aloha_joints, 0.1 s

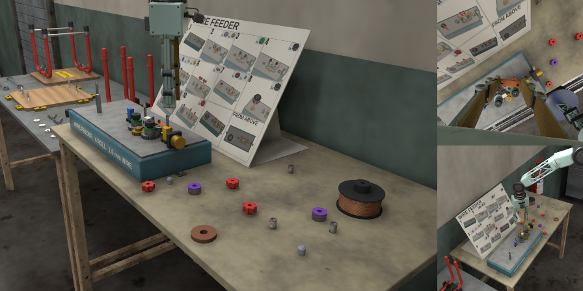R joints -19 47 81 0 52 -120, 882 297 1002, 0 0 -100, -66 -76 0, 63. Torso joints 157. Base. Camera 309 -643 1308, 57 73 -38, 79 -61 1
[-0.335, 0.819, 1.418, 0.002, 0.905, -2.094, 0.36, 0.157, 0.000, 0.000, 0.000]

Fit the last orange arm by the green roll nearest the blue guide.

[-0.361, 0.819, 1.402, 0.001, 0.923, -2.238, 0.30, 0.157, 0.000, 0.000, 0.000]
